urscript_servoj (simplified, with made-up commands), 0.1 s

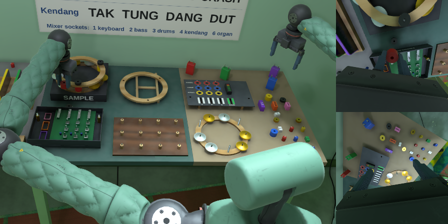R joints 109 30 -93 72 -76 101 -94, 922 -172 282, 0 0 -100, -68 -73 0, 110. L joints 106 76 -97 84 92 -98 -7, 736 733 137, 1 1 -100, -26 -97 -1, 30. Torso joints 511. Base. Camera -487 271 1166, 74 1 -67, 10 -99 10
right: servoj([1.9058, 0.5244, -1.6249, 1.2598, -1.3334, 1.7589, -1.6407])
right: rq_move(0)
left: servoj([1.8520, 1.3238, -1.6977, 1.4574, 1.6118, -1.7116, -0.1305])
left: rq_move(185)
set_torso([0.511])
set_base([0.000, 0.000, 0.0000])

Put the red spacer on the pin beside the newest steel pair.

right: servoj([1.9042, 0.5250, -1.6255, 1.2613, -1.3344, 1.7569, -1.6401])
left: servoj([1.8384, 1.3288, -1.6788, 1.5707, 1.6369, -1.7153, -0.0963])
left: rq_move(203)
set_torso([0.513])
set_base([0.000, 0.000, -0.0002])
